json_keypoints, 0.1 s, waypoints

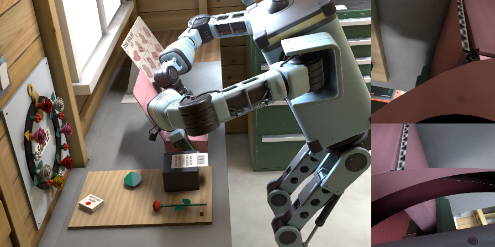R 403 -112 28, -46 0 -89, -1 -100 0, 9. L 404 128 25, -45 0 -89, -1 -100 0, 9. Base. Camera 297 1536 920, 8 -87 -48, -100 -4 -8
{"right": {"points": [458.1, -112.3, 134.7, 403.3, -97.4, 28.0, 403.1, -126.5, 28.0]}, "left": {"points": [458.1, 128.1, 132.3, 404.0, 113.6, 25.1, 404.3, 142.5, 25.0]}, "base": [0.0, 0.0, 0.000]}

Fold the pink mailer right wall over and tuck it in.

{"right": {"points": [458.5, -113.5, 122.7, 402.6, -97.9, 16.7, 402.1, -126.6, 16.6]}, "left": {"points": [458.3, 129.1, 129.2, 402.3, 118.9, 23.1, 402.5, 138.9, 23.0]}, "base": [0.0, -0.3, 0.000]}
